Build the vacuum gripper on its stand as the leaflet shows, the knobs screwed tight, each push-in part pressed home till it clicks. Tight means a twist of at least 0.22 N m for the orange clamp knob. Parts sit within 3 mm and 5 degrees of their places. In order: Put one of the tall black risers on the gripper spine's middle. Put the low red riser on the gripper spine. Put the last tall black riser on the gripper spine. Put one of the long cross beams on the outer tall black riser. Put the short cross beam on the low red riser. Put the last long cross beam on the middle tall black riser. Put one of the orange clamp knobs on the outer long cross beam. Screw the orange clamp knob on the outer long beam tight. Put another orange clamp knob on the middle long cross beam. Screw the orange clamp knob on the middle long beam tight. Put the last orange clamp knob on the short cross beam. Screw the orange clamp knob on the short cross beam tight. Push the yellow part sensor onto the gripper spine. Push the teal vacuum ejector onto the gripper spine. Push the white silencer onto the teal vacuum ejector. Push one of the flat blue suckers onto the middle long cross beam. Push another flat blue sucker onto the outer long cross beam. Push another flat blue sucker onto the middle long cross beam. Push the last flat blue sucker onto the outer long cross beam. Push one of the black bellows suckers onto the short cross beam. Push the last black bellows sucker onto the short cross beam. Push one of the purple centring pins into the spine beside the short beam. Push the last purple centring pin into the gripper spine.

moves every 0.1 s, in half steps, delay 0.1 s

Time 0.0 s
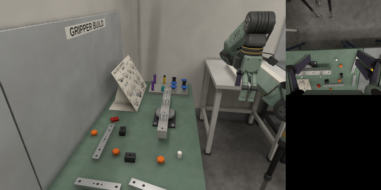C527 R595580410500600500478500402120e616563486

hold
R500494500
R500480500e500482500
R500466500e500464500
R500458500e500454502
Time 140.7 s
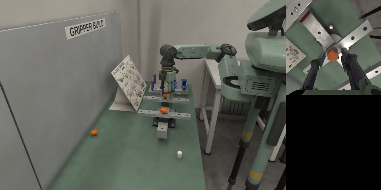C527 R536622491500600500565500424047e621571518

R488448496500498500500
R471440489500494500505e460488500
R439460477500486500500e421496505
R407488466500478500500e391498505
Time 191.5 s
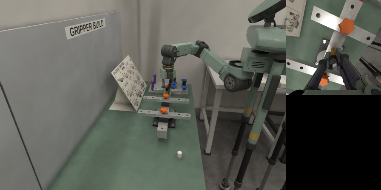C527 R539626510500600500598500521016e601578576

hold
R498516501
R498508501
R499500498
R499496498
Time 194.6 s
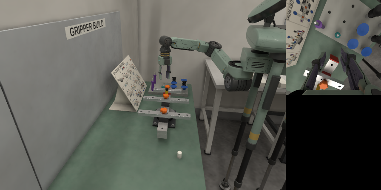C527 R541626570500600499595500532043e629583585

R500558547
R499548522
R498536507
R499520503
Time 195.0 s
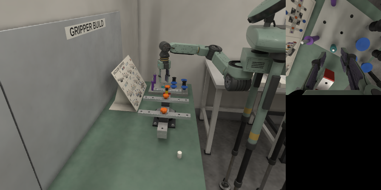C527 R541637579500600500594500534043e630588587

hold
R500502500500500500500
hold
hold
R501516496
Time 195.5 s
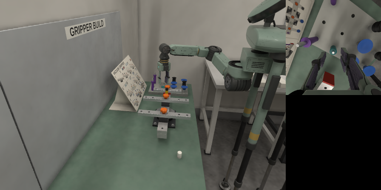C527 R541638579500600500594500534043e630588587

R501532496
R499548498
R500554500
R501546497
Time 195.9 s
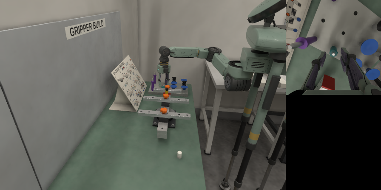C527 R541646579500600500594500534043e631592587

R502530499
R500512500
hold
hold
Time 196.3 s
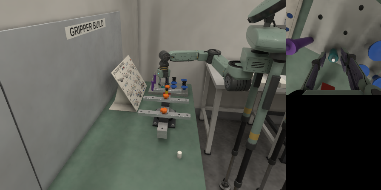C527 R541651579500600500594500534043e631594588

R500500500500498500470
hold
R500500500500500500500
hold
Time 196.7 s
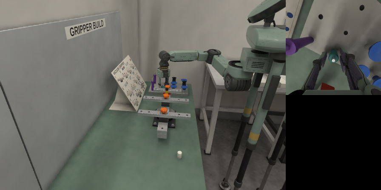C527 R541651579500600500594500535031e631594588

hold
hold
hold
hold
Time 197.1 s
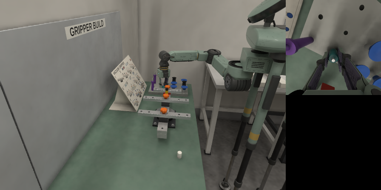C527 R541651579500600500594500534024e631594588

hold
hold
R500490500
R500480500
R500470500
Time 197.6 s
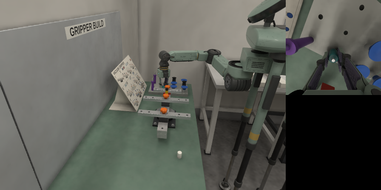C527 R541650579500600500594500534024e631593588

R499462498
R495440491
R489418476500498500500
R480412450500496500500e466460487
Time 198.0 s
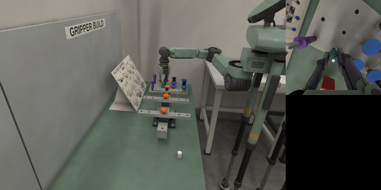C527 R540640577500600500594500534024e629587586

R470416424500494500500
R463432405499494498500
R463442392499492498500
R467456386500492500500
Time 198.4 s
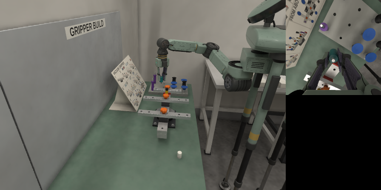C527 R534624561500600500592500538024e618579582

R470464381500492500500
R475470377498492501500
R479474378498490501500
R485476376498490501500e438480465
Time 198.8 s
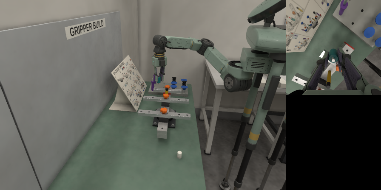C527 R529617540500600501590499543024e609574578

R491476374498492501500e437480461
R496476372500492500500
R502478376500492500500
R508482376498490501500
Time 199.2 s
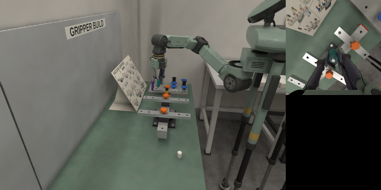C527 R526612514500600501587500549024e596569569

R512488374498490501500e432506452
R518500374498492501500e427518450
R522516379499492498500
R523538398500494500500
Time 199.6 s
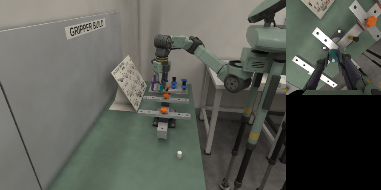C527 R529610488500600500584500554024e582568559

R520554425498494501500
R512562455
R504558482
R501544496
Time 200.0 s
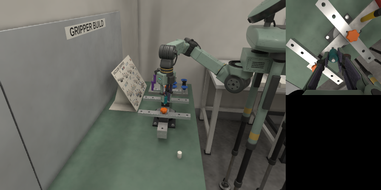C527 R533621471500600500582500557024e574570551

R500528500
R500514500
hold
hold
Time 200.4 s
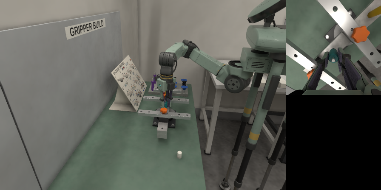C527 R533627471500600500582500557024e573572552

hold
R500506500
R500512500
R500518500
R500520500
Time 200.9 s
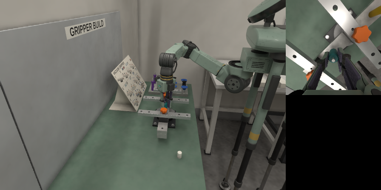C527 R533628471500600500582500557024e573572552

R500520500
R500520500
R500520500
R500520500
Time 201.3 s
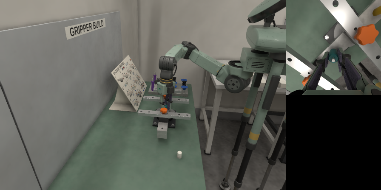C527 R533632471500600500582500557024e573574552

R500520500e494516502
R500526500
hold
hold
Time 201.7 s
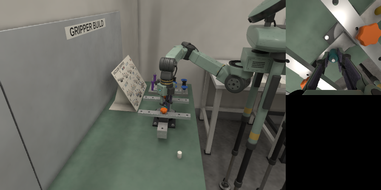C527 R533633471499600500582501557024e572575552

R500516500
R500508500
R500500500
R500494500
hold
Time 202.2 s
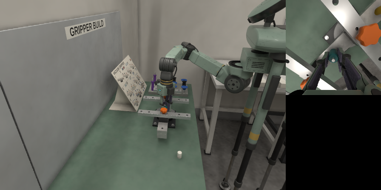C527 R533633471500600500582500557024e572575552

hold
R500494500500500500515
hold
hold
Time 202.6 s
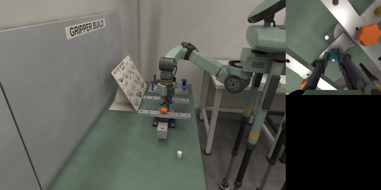C527 R533632471499600500582501557032e572574552

hold
R500498500
R500486500
R499468498
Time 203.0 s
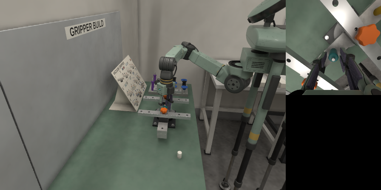C527 R533631471500600500582500557039e572574552

R501440496
R503418486502498499497e499470479
R509420461502496499500e476492464
R514438433500496500500e463496445
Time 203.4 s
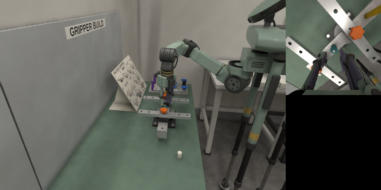C527 R533617468500600500581500558036e571570548

R517472407500494500500e459490428
R522496390500492500500e458486413
R527520380500492500500e456496407
R524534385500494500500
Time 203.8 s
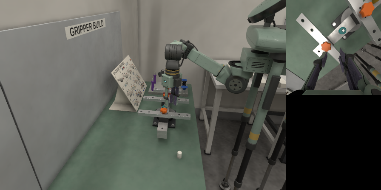C527 R538614446500600500578500562036e563568532

R523546387500494500500
R524554389498492501500
R521566399498492501500
R519578410498494501500
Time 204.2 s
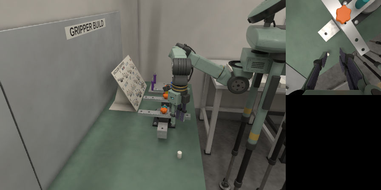C527 R542623426500600501575499566036e557569517

R512584434498496501500
R509584454
R506576475e483544483
R502564489498498501500e487538492
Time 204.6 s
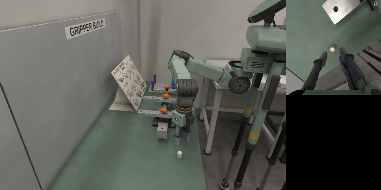C527 R544640413500600501574499567036e553576504

R499544498
R500528500
R500512500
hold
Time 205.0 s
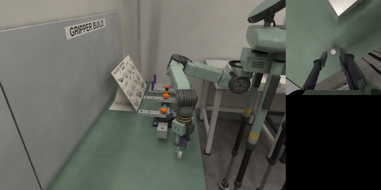C527 R545648412500600500573500568036e551582502

hold
hold
R500512500
R498522501
R498532501
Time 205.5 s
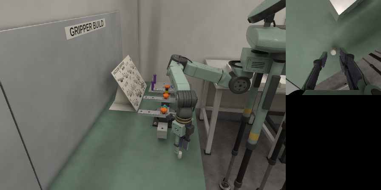C527 R544651413500600500573500568036e550583503

R500534500
R502530499
R500520500
hold
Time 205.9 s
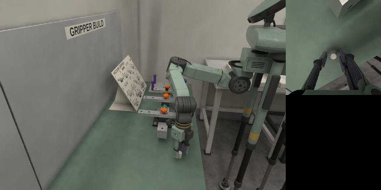C527 R544656413500600500573500568036e550585502

hold
R500500500500502500464
hold
R500500500500500500500
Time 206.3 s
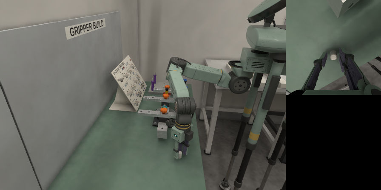C527 R544657413500600500574500568034e550585502

hold
hold
hold
hold
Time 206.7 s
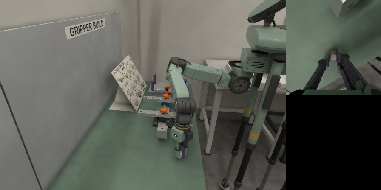C527 R544657413500600500574500568018e550585502

hold
hold
hold
R500486500
R501466502
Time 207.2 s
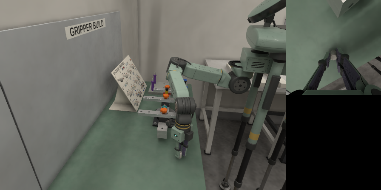C527 R544656413500600500574500568018e550585502

R498436507
R495414517
R492398537
R488394555
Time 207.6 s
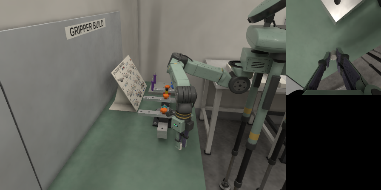C527 R544640416499600500574500568018e552577506

R485402576
R482414585e526470573
R480420597e529478579
R479426601
